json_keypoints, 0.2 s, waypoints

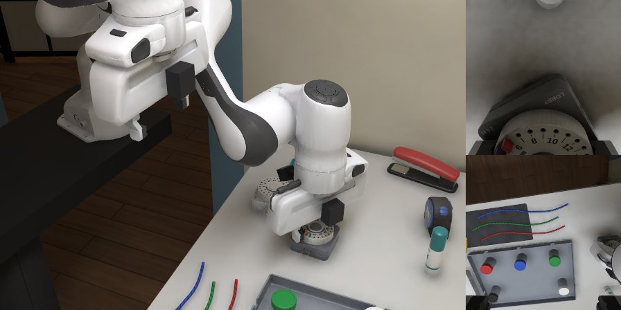R 615 -65 356, 0 0 -100, 0 100 0, 80. L 758 166 41, 0 0 -100, 43 90 0, 65. Camera 1074 -588 757, -45 69 -56, 85 53 -2
{"right": {"points": [615.0, -64.9, 476.2, 615.0, -114.9, 356.2, 615.0, -14.9, 356.2]}, "left": {"points": [758.5, 166.3, 160.9, 776.9, 204.5, 40.8, 739.9, 127.5, 41.0]}}

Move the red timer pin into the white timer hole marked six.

{"right": {"points": [615.0, -64.8, 476.2, 614.9, -114.8, 356.1, 614.9, -14.8, 356.2]}, "left": {"points": [758.3, 166.1, 161.0, 774.7, 200.0, 40.9, 741.9, 131.7, 41.1]}}
